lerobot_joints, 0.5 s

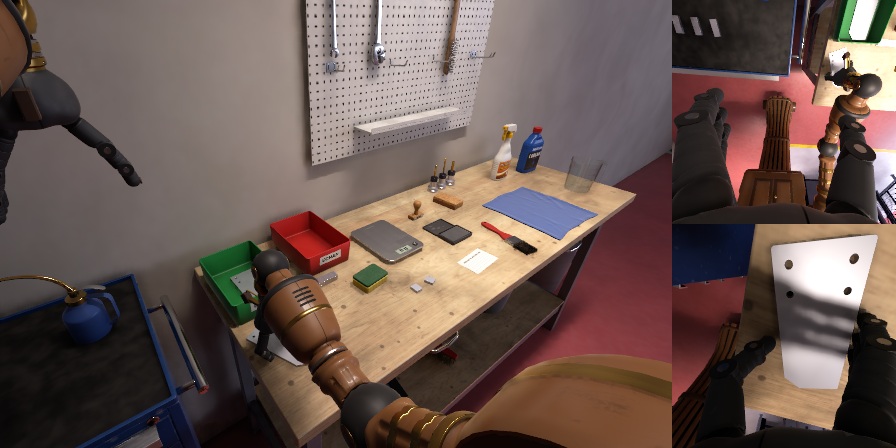R joints 38 4 67 7 -107 65, 646 -258 17, -3 7 -100, 41 -91 -8, 87, tips 0 -19 145, 23 85 141, 0 85 141, -23 85 141. L joints 112 -21 4 9 -115 113, 668 -11 495, 0 0 -100, 0 -100 0, 126, tips 0 76 145, 23 -74 147, 0 -74 147, -23 -74 147. Torso joints 843. Camera 124 -53 691, 69 -51 -52, -59 -81 0
{"right_j1.pos": 37.9, "right_j2.pos": 4.1, "right_j3.pos": 67.0, "right_j4.pos": 7.5, "right_j5.pos": -106.7, "right_j6.pos": 65.5, "right_grip.pos": 69, "right_thumb_x.pos": 0.0, "right_thumb_y.pos": -19.1, "right_thumb_z.pos": 145.2, "right_index_x.pos": 23.0, "right_index_y.pos": 84.9, "right_index_z.pos": 141.4, "right_middle_x.pos": 0.0, "right_middle_y.pos": 85.2, "right_middle_z.pos": 141.3, "right_ring_x.pos": -23.0, "right_ring_y.pos": 84.8, "right_ring_z.pos": 141.5, "left_j1.pos": 112.4, "left_j2.pos": -20.7, "left_j3.pos": 4.2, "left_j4.pos": 8.5, "left_j5.pos": -115.1, "left_j6.pos": 113.1, "left_grip.pos": 100, "left_thumb_x.pos": 0.0, "left_thumb_y.pos": 75.8, "left_thumb_z.pos": 144.9, "left_index_x.pos": 23.0, "left_index_y.pos": -74.1, "left_index_z.pos": 146.5, "left_middle_x.pos": 0.0, "left_middle_y.pos": -74.1, "left_middle_z.pos": 146.5, "left_ring_x.pos": -23.0, "left_ring_y.pos": -74.1, "left_ring_z.pos": 146.5, "t1.pos": 843.4}

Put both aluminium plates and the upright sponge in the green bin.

{"right_j1.pos": 37.8, "right_j2.pos": 4.2, "right_j3.pos": 66.9, "right_j4.pos": 7.7, "right_j5.pos": -106.7, "right_j6.pos": 65.5, "right_grip.pos": 42, "right_thumb_x.pos": 0.0, "right_thumb_y.pos": 15.0, "right_thumb_z.pos": 125.8, "right_index_x.pos": 23.0, "right_index_y.pos": 65.4, "right_index_z.pos": 149.9, "right_middle_x.pos": 0.0, "right_middle_y.pos": 65.3, "right_middle_z.pos": 149.8, "right_ring_x.pos": -23.0, "right_ring_y.pos": 65.3, "right_ring_z.pos": 150.0, "left_j1.pos": 111.4, "left_j2.pos": -20.8, "left_j3.pos": 6.1, "left_j4.pos": 8.3, "left_j5.pos": -116.1, "left_j6.pos": 113.3, "left_grip.pos": 100, "left_thumb_x.pos": 0.0, "left_thumb_y.pos": 75.8, "left_thumb_z.pos": 144.9, "left_index_x.pos": 23.0, "left_index_y.pos": -74.1, "left_index_z.pos": 146.5, "left_middle_x.pos": 0.0, "left_middle_y.pos": -74.1, "left_middle_z.pos": 146.5, "left_ring_x.pos": -23.0, "left_ring_y.pos": -74.1, "left_ring_z.pos": 146.5, "t1.pos": 843.3}
